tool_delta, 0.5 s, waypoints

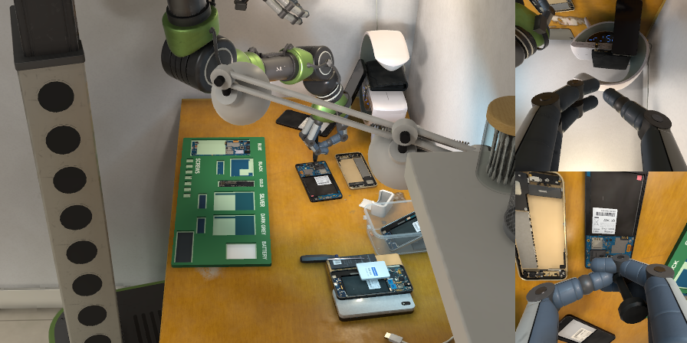R 149 1008 1475, -14 99 -6, -92 -15 -36, 0, tips 0 4 125, 12 -2 128, -12 3 128. L 98 752 1655, 77 64 -8, 8 4 100, 4, tips 0 11 146, 12 -10 147, -12 -10 147. Base. Camera 1054, 0 58 81, 100 0 0

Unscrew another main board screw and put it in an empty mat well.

R498502494502503478501t500514487i500485490m500488492 L500500500500500500501t500501500i500500500m500500500 B500500500
